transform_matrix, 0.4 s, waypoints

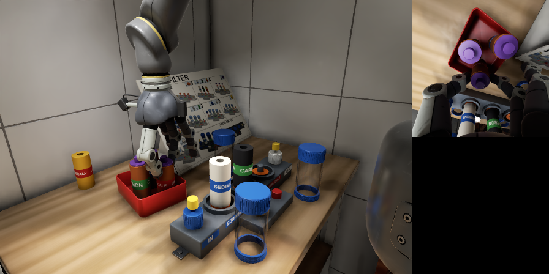R 596 239 818, 0 0 -100, 75 -66 1, 35, tips 0 -31 175, 30 95 176, 0 28 178, -30 95 176. Camera 41 310 1081, 90 -28 -34, -31 -95 -3
matrix: 0.659 0.753 0.005 0.596 0.753 -0.659 -0.004 0.239 0.000 0.006 -1.000 0.818; gripper: 0.035; thumb: 0.000 -0.031 0.175; index: 0.030 0.095 0.176; middle: 0.000 0.028 0.178; ring: -0.030 0.095 0.176

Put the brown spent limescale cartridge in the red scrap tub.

matrix: 0.672 0.741 0.004 0.596 0.741 -0.672 -0.004 0.239 0.000 0.006 -1.000 0.818; gripper: 0.044; thumb: 0.000 -0.035 0.175; index: 0.030 0.094 0.176; middle: 0.000 0.033 0.178; ring: -0.030 0.094 0.176
